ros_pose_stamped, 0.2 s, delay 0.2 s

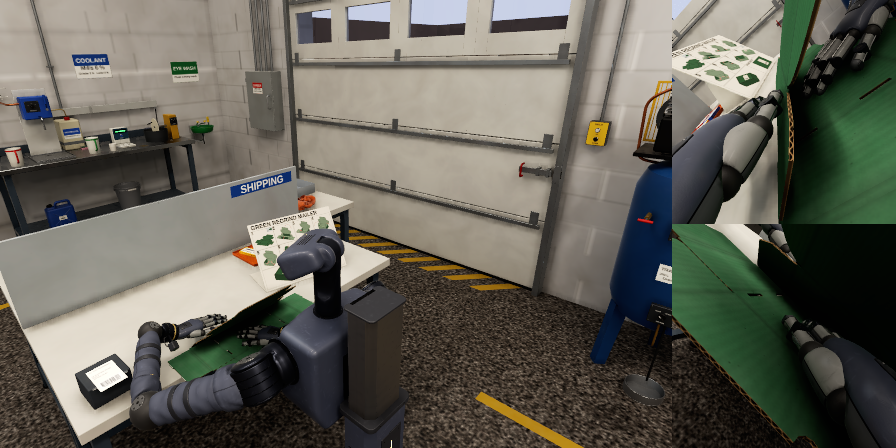R 425 -12 750, 35 13 -93, 87 33 37, 31, tips 56 104 75, 27 144 96, 4 155 100, -18 145 96, -40 122 86. L 577 113 787, 0 -40 -92, -2 91 -40, 29, tips 55 -105 72, 26 -144 97, 5 -153 102, -17 -145 97, -40 -122 87. Base. Camera -610 620 1739, 65 -65 -38, -71 -70 -2
right_pose: {position: {x: 0.4252, y: -0.0123, z: 0.7498}, orientation: {x: 0.559, y: 0.807, z: 0.155, w: 0.109}}
right_gripper: {position: 0.0309}
right_thumb: {thumb_x: 0.0561, thumb_y: 0.1037, thumb_z: 0.0746}
right_index: {index_x: 0.0269, index_y: 0.1445, index_z: 0.0955}
right_middle: {middle_x: 0.0043, middle_y: 0.1548, middle_z: 0.0997}
right_ring: {ring_x: -0.0177, ring_y: 0.1454, ring_z: 0.0961}
right_little: {little_x: -0.0401, little_y: 0.1220, little_z: 0.0858}
left_pose: {position: {x: 0.5772, y: 0.1128, z: 0.7868}, orientation: {x: 0.008, y: -0.978, z: 0.206, w: 0.001}}
left_gripper: {position: 0.0287}
left_thumb: {thumb_x: 0.0552, thumb_y: -0.1048, thumb_z: 0.0723}
left_index: {index_x: 0.0265, index_y: -0.1436, index_z: 0.0968}
left_middle: {middle_x: 0.0049, middle_y: -0.1535, middle_z: 0.1021}
left_ring: {ring_x: -0.0174, ring_y: -0.1446, ring_z: 0.0970}
left_little: {little_x: -0.0399, little_y: -0.1217, little_z: 0.0869}
base: {forward: 0.0000, left: 0.0000, turn_left: 0.000}

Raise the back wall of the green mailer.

right_pose: {position: {x: 0.4238, y: -0.0145, z: 0.7355}, orientation: {x: 0.564, y: 0.811, z: 0.128, w: 0.088}}
right_gripper: {position: 0.0160}
right_thumb: {thumb_x: 0.0551, thumb_y: 0.1037, thumb_z: 0.0746}
right_index: {index_x: 0.0259, index_y: 0.1364, index_z: 0.1047}
right_middle: {middle_x: 0.0043, middle_y: 0.1426, middle_z: 0.1129}
right_ring: {ring_x: -0.0177, ring_y: 0.1364, ring_z: 0.1061}
right_little: {little_x: -0.0387, little_y: 0.1207, little_z: 0.0871}
left_pose: {position: {x: 0.5981, y: 0.1131, z: 0.7947}, orientation: {x: 0.005, y: -0.979, z: 0.206, w: 0.001}}
left_gripper: {position: 0.0325}
left_thumb: {thumb_x: 0.0626, thumb_y: -0.1009, thumb_z: 0.0744}
left_index: {index_x: 0.0266, index_y: -0.1428, index_z: 0.0965}
left_middle: {middle_x: 0.0047, middle_y: -0.1526, middle_z: 0.1025}
left_little: {little_x: -0.0398, little_y: -0.1232, little_z: 0.0849}
base: {forward: -0.0001, left: 0.0000, turn_left: 0.000}
